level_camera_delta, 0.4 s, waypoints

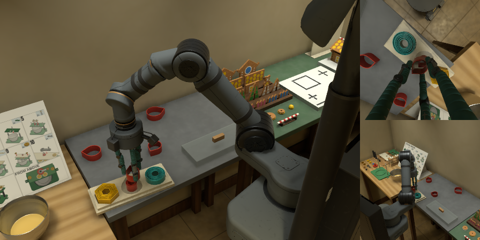R -177 864 855, 0 100 0, 40 0 -92, 44. Base. Camera 944, -1 61 80, 100 2 0

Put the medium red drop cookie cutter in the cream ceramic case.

R492504487500494501497 B500500500
